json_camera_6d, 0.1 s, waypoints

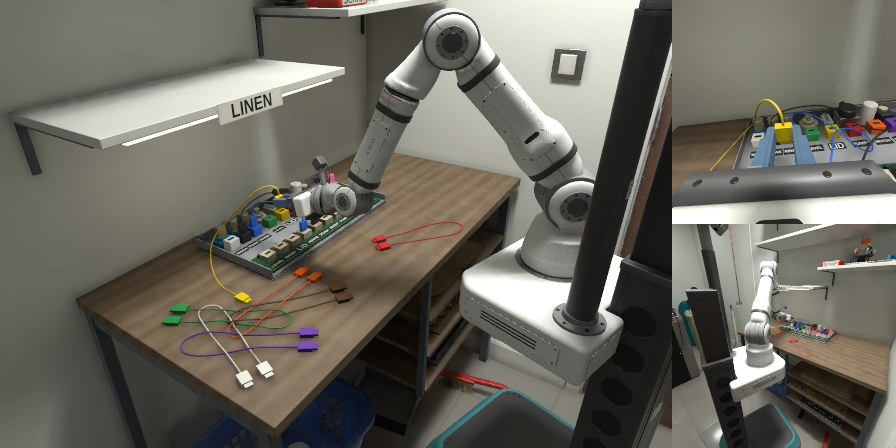R -132 -58 1197, -77 -2 64, 61 -36 71, 21. Base. Camera 651, -4 -88 -47
{"arm": {"position": [-0.132, -0.058, 1.197], "rotation": [-0.216, -0.932, -0.290, 0.606, -0.361, 0.709], "gripper": 0.021}, "base": [0.000, 0.000, 0.000]}

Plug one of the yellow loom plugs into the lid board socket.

{"arm": {"position": [-0.111, -0.025, 1.217], "rotation": [-0.226, -0.932, -0.282, 0.599, -0.362, 0.714], "gripper": 0.000}, "base": [0.000, 0.000, 0.000]}
